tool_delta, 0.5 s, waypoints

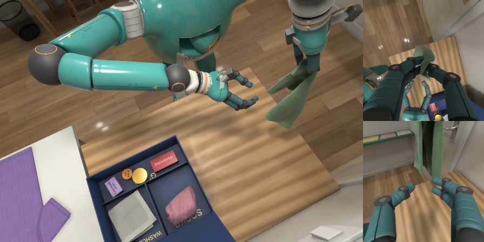R 147 595 332, 88 48 5, 5 1 -100, 34, tips 0 -26 146, 12 25 146, -12 25 147. L 252 455 325, 34 94 2, 9 -1 -100, 0, tips 0 7 146, 12 -7 148, -12 -6 147. Base. Camera 852, -9 92 38, 100 9 0

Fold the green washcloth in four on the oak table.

R507498515501500499501t500500500i500500500m500500500 L500500500t500489495i500510495m500509496
